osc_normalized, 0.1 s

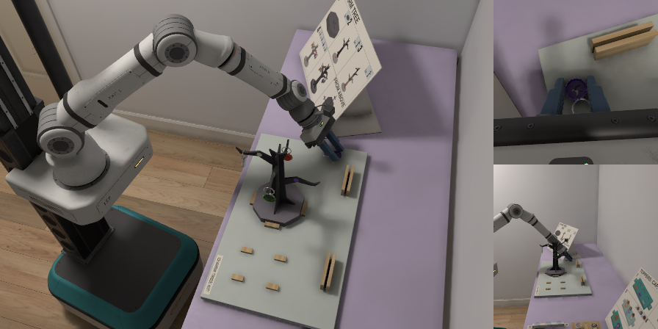R 694 386 820, 67 -2 -74, -3 -100 0, 30. Base. Camera 947 -516 1915, -33 53 -78, 88 47 -6

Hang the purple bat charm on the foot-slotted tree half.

[0.028, -0.062, 0.077, -0.060, 0.019, -0.040, 0.64, 0.000, 0.000, 0.000]
